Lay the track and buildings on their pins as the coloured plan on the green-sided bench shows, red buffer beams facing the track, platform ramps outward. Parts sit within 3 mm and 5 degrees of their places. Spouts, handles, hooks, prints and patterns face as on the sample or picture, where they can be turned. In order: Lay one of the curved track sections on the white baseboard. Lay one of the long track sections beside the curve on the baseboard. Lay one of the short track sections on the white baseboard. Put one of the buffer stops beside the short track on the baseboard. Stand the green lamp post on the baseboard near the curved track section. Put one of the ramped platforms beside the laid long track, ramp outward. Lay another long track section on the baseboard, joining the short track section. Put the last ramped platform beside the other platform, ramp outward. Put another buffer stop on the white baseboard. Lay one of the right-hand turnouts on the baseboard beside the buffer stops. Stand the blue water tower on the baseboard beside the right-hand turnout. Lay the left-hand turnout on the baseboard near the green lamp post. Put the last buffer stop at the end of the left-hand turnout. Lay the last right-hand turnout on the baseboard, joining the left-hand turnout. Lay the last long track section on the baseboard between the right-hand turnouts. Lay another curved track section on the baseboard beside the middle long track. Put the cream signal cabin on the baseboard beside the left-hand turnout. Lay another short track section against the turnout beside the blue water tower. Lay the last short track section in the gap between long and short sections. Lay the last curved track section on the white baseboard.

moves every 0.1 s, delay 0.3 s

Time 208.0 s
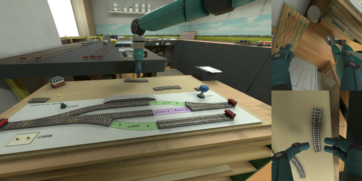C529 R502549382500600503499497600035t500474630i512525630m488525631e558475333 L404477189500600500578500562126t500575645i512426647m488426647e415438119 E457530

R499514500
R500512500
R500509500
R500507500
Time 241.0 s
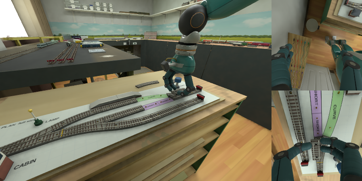C530 R539550334499600502458498591020t500479630i512517631m488516631e603455319 L404479191500600500578500562126t500575645i512426647m488426647e415439120 E457530

R490501496501500500500
R482502494501499500500
R475503491
R472504490
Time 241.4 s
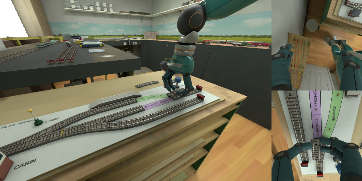C530 R538550334499600502458498591020t500479630i512517631m488516631e603456319 L404479191500600500578500562126t500575645i512426647m488426647e415439120 E457530

R475505491500499499500e480514513
R484506495
R492507497500500500500
R497509498
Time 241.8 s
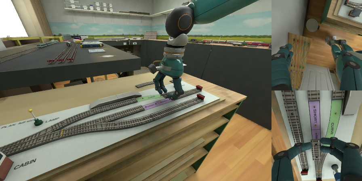C530 R528552330499600503457497590020t500479630i512517631m488516631e597462324 L404479191500600500578500562126t500575645i512426647m488426647e415439120 E457530

R499509499
R501508500
R501506501
R501505501
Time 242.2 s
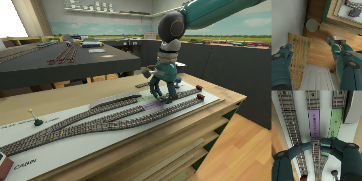C530 R524555329500600503457497590020t500479630i512517631m488516631e593465326 L404479191500600500578500562126t500575645i512426647m488426647e415439120 E457530

R500504500
R500503500
hold
hold
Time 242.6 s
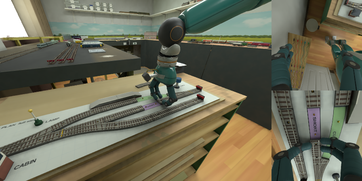C530 R524558329500600503457498590020t500479630i512517631m488516631e592467327 L404479191500600500578500562126t500575645i512426647m488426647e415439120 E457530

Rt500506497i500496498m500496498
Rt500500501i500499500m500499500
Rt500498500i500502500m500502500
Rt500497500i500503500m500503500
Rt500495500i500505500m500505500
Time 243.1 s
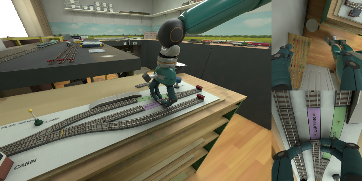C529 R526560330500600503457497590021t500479630i512517631m488517631e593469328 L405480194500600500579500562126t500575645i512426647m488426647e415441123 E457530

Rt500493500i500508500m500508500
Rt500496500
Rt500499499
Ri500502499
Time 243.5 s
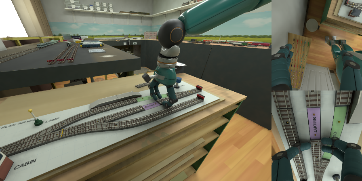C530 R525558329500600503457497590027t500476630i512520631m488520631e592467327 L404479191500600500578500562126t500575645i512426647m488426647e415439120 E457530

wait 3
R500497500
R500491500
R501481502
R504470506
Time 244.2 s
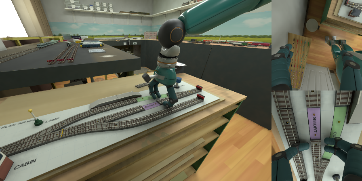C530 R524558329500600503457497590035t500473629i512525630m488526631e592467327 L404479191500600500578500562126t500575645i512426647m488426647e415439120 E457530

R509466513500499500500
R514468523500498500500
R521477531500497500500
R526487538500497500500
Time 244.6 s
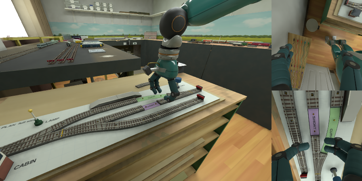C529 R527552331500600503457497590035t500474629i512526630m488526631e596464326 L405480194500600500579500562126t500575645i512426647m488426647e415441123 E457530

R529495542499497500500
R530498544499496500500
R529500544500496500500
R529500544501496499500
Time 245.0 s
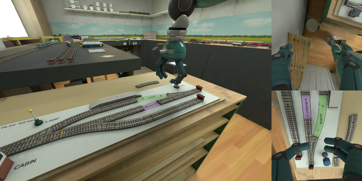C529 R535542344499600503454497589035t500474629i512526630m488526631e602456321 L405480194500600500579500562126t500575645i512426647m488426647e415441123 E457530

R530500543501496499500
R530500543500497500500
R529502542500497500500
R527504541500496500500
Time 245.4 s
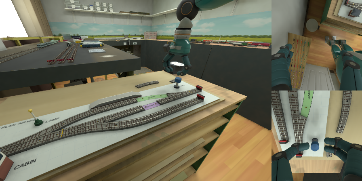C530 R546540361499600502449498586035t500474629i512526630m488526631e603454319 L404479191500600500578500562126t500575645i512426647m488426647e415439120 E457530

R523511535
R518522526501498499500e487514510
R512526517501498499500e489514508
R506520509
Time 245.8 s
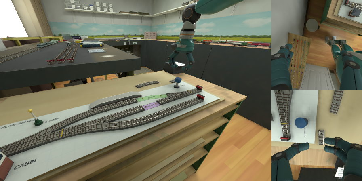C530 R558541380498600501444498583035t500474629i512526630m488526631e600458321 L404479191500600500578500562126t500575645i512426647m488426647e415439120 E457530

R503513503
hold
hold
hold
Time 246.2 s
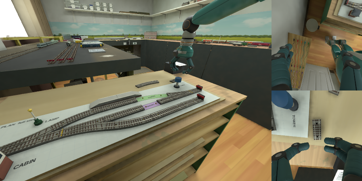C530 R563549388499600502442498582035t500474629i512526630m488526631e596464325 L404478191500600500578500562126t500575645i512426647m488426647e415439120 E457530

hold
R498504501
R496508502
R495512502
R496515502
